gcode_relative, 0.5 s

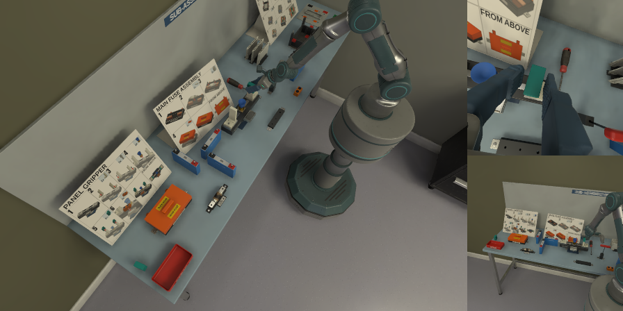R 538 360 175, 60 17 -78, 28 -96 1, 36. Base. Camera -131 1174 1334, 32 -35 -88, -66 -75 6

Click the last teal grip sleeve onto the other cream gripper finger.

G91 G1 X-21.8 Y-6.4 Z21.6
